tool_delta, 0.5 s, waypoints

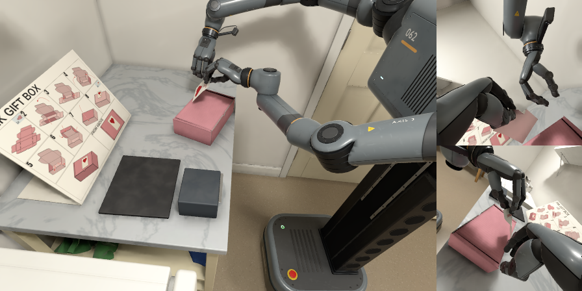R -21 501 904, -2 100 1, -40 0 -92, 20, tips 17 29 124, 25 64 125, 6 65 125, -14 66 121. L 1 458 793, -65 70 29, 64 71 -29, 0, tips 17 -41 123, 24 -53 124, 6 -52 124, -13 -49 120. Base. Camera 646, 4 71 70, 100 -6 0

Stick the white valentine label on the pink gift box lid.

R500501499500500500501t499500500i500500500m500500500r500500500 L501539517500501500500t501496499i500504499m500501499r500500501 B500500500
